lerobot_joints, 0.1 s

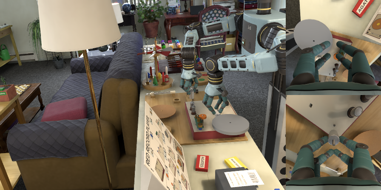R joints 79 26 -97 103 -103 81 -141, 415 -44 134, 0 0 -100, 78 62 0, 21, tips 19 -18 131, 19 19 131, -19 7 127, -19 -5 127. L joints 110 80 -124 134 -97 77 69, 341 277 179, -1 -2 -100, 96 27 -1, 14, tips 18 15 131, 19 -15 131, -19 -15 131, -19 14 131. Torso joints 754. Base. Camera 589 1355 772, 6 -91 -42, -100 -2 -10
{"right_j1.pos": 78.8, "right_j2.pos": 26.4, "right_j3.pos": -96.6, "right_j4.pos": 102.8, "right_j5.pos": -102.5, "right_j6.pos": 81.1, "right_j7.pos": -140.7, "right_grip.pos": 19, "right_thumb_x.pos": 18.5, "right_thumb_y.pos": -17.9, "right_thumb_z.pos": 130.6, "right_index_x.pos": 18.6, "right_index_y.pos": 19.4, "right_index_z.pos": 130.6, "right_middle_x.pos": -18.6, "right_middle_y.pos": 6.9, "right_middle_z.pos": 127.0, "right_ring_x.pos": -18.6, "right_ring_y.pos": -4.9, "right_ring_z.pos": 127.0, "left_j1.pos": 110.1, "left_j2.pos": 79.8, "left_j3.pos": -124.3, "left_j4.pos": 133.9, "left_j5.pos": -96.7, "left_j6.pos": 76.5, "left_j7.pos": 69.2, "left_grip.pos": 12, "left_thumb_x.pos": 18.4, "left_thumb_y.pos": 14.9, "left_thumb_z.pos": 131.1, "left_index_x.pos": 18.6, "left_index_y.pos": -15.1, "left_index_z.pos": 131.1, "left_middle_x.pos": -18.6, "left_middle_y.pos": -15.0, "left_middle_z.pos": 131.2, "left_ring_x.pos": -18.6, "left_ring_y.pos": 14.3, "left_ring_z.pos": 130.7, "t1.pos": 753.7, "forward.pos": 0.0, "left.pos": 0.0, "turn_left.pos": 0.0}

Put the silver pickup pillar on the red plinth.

{"right_j1.pos": 78.2, "right_j2.pos": 22.4, "right_j3.pos": -97.6, "right_j4.pos": 100.7, "right_j5.pos": -102.7, "right_j6.pos": 80.1, "right_j7.pos": -149.5, "right_grip.pos": 6, "right_thumb_x.pos": 18.5, "right_thumb_y.pos": -5.4, "right_thumb_z.pos": 126.4, "right_index_x.pos": 18.6, "right_index_y.pos": -0.1, "right_index_z.pos": 122.6, "right_middle_x.pos": -18.6, "right_middle_y.pos": -0.9, "right_middle_z.pos": 123.0, "right_ring_x.pos": -18.6, "right_ring_y.pos": 3.1, "right_ring_z.pos": 122.9, "left_j1.pos": 110.1, "left_j2.pos": 79.8, "left_j3.pos": -124.3, "left_j4.pos": 134.0, "left_j5.pos": -96.7, "left_j6.pos": 76.5, "left_j7.pos": 69.2, "left_grip.pos": 12, "left_thumb_x.pos": 18.4, "left_thumb_y.pos": 15.2, "left_thumb_z.pos": 131.2, "left_index_x.pos": 18.6, "left_index_y.pos": -14.5, "left_index_z.pos": 130.4, "left_middle_x.pos": -18.6, "left_middle_y.pos": -14.1, "left_middle_z.pos": 130.6, "left_ring_x.pos": -18.6, "left_ring_y.pos": 14.3, "left_ring_z.pos": 130.7, "t1.pos": 753.7, "forward.pos": 0.0, "left.pos": 0.0, "turn_left.pos": 0.0}
